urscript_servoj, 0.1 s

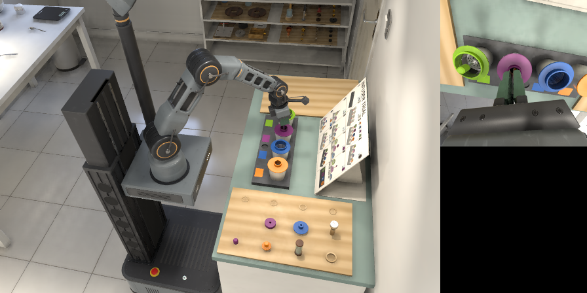R joints -38 32 100 -7 37 23, 469 304 132, 20 7 -98, 34 -94 1, 5. Torso joints 480. Base. Camera 566 -885 1268, -21 65 -73, 97 23 -8
servoj([-0.6650, 0.5539, 1.7379, -0.1211, 0.6521, 0.4015])
rq_move(241)
set_torso([0.480])
set_base([0.000, 0.000, 0.0000])

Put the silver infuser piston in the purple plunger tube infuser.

servoj([-0.6651, 0.5812, 1.7495, -0.1271, 0.6131, 0.4098])
rq_move(254)
